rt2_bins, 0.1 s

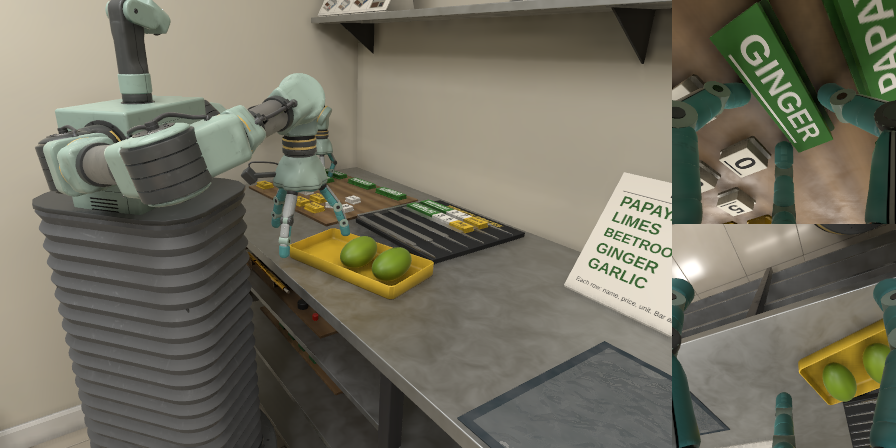R 440 -110 188, 0 0 -100, 0 100 0, 142, tips 0 -82 147, 71 41 147, -71 41 147. L 147 831 27, 0 -1 -100, 59 81 0, 62, tips 0 39 147, 34 -19 147, -34 -20 146. Base. Camera 751 -880 523, -28 89 -36, 95 30 0

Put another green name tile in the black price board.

0 128 128 128 128 128 128 0 128 128 128 128 128 128 128 128 128 128 128 128 128 128 128 174 128 123 128 124 130 128 132 130 128 128 128 128
